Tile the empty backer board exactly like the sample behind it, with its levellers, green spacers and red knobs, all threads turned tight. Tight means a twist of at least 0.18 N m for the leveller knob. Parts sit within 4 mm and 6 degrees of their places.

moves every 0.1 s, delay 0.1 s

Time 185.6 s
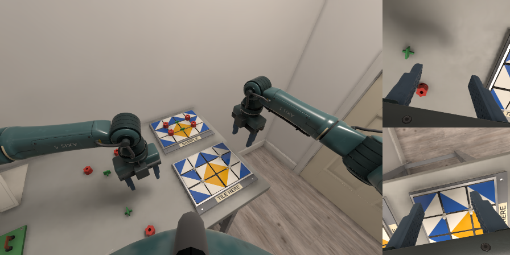C542 R551617359500600500549500413066e594568297 L460617312500600500587500550066e390555286 E500542

L460500481
L472500487
L485501494
hold
L500500500
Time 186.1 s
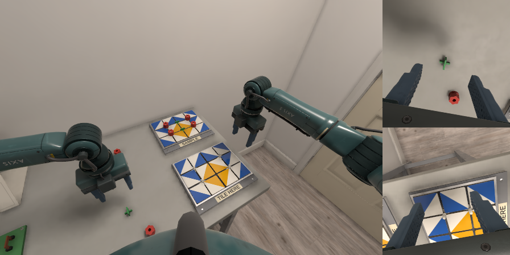C542 R551617359500600500549500413066e594568297 L447617305500600500587500550066e380552274 E500542

hold
L501502499500500500464
L504513494
L507526489
L507535490
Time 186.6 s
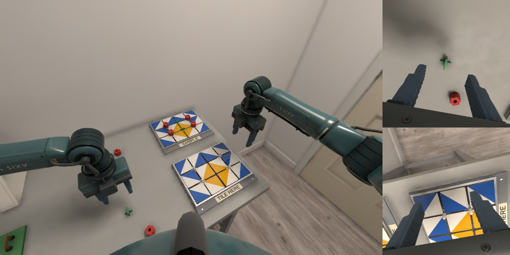C542 R551617359500600500549500413066e594568297 L448621304500600500587500550052e380553274 E500542

L505539493
L502534496
L501525498
L500516500
L500508501
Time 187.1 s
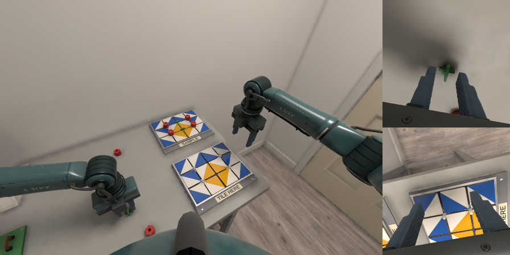C542 R551617359500600500549500413066e594568297 L450639301500600500587500550030e383562275 E500542

L500503500
hold
hold
R515500517 L500500500501500500470
R530500532
R530499530 L500500500
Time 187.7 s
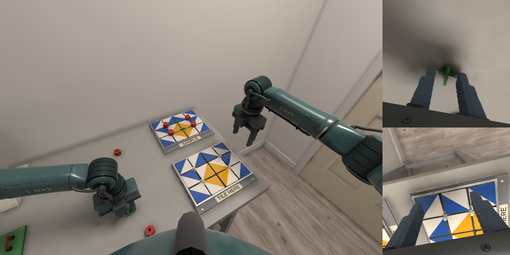C542 R553617362500600500549500413066e593567298 L450640301500600500587500550027e383563275 E500542

R520499521
R510499511
R503500503 L500496500e500494503
L500481500e498489502
L501464501500501501500
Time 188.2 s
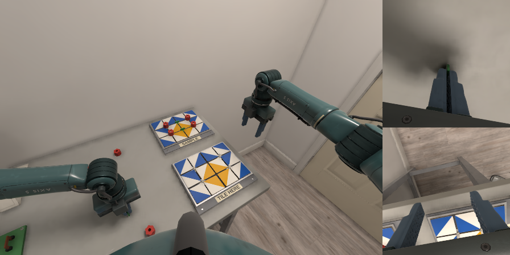C542 R563617371500600500549500413066e589563301 L450639301500600500587500550002e383562275 E500542

L505454502500503501500
L512454505500507500500
L528469512499517500500
L543486518499526500500
L549495521500529500500e543500542
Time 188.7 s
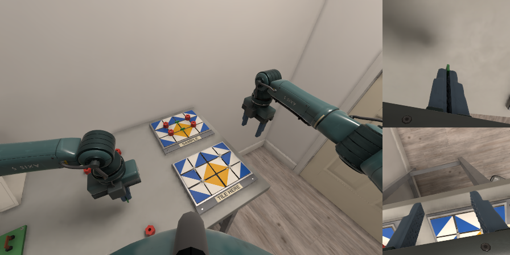C542 R563617371500600500549500413066e590563301 L456618304500600501593500537002e386555282 E500542

L550499522500530500500
L551500521500530500500
L551500521500530499500
L550500521501530499500
L551500522501530499500
